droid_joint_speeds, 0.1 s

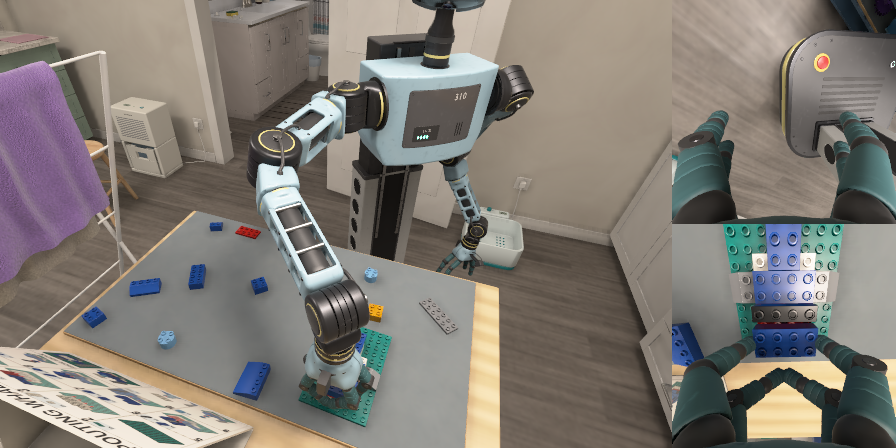R joints 90 55 -105 63 -83 76 139, 548 -434 892, 0 0 -100, 66 75 0, 56, tips 18 -35 130, 19 38 131, -19 5 124, -19 -5 124. L joints -35 -7 24 69 -154 42 -134, 59 268 469, 0 -17 -98, 0 -98 17, 112, tips 19 66 131, 19 -66 131, -19 -66 131, -19 66 131. Torso joints 700. Base. Camera 828 -550 1499, -73 29 -62, 35 94 3

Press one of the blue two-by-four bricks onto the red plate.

[0.01, 0.04, 0.00, 0.08, -0.02, 0.00, 0.04, 0.63, 0.000, 0.000, 0.000, 0.000, 0.000, 0.000, 0.000, 0.000, 0.000, 0.000, 0.000, 0.000, 0.00, 0.00, 0.00, 0.00, 0.00, 0.00, 0.00, 0.00, 0.000, 0.000, 0.000, 0.000, 0.000, 0.000, 0.000, 0.000, 0.000, 0.000, 0.000, 0.000, 0.000, 0.000, 0.000, 0.00]
